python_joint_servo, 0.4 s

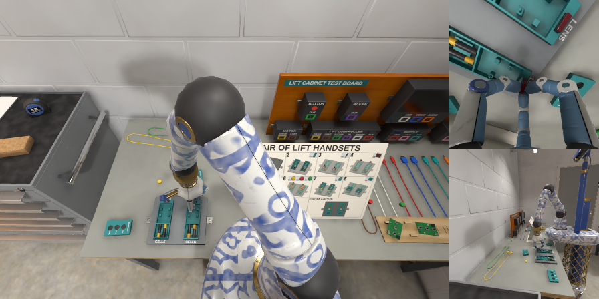R joints -46 39 -1 123 3 19 43, 322 267 34, -1 0 -100, 100 0 -1, 7, tips 0 -13 132, 9 5 131, -10 5 131. Torso joints 580. Base. Camera 12 151 793, 58 0 -82, 0 -100 0
arm.servo_j([-0.804, 0.672, -0.016, 2.147, 0.051, 0.326, 0.743])
arm.gripper.move(0.007)
arm.move_thumb(0.000, -0.013, 0.132)
arm.move_index(0.009, 0.005, 0.131)
arm.move_middle(-0.010, 0.005, 0.131)
torso.move(0.580)
base.move(0.000, 0.000, 0.000)

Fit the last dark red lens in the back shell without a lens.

arm.servo_j([-0.746, 0.664, 0.020, 2.178, 0.097, 0.282, 0.746])
arm.gripper.move(0.000)
arm.move_thumb(0.000, -0.008, 0.128)
arm.move_index(0.009, 0.002, 0.130)
arm.move_middle(-0.009, 0.001, 0.130)
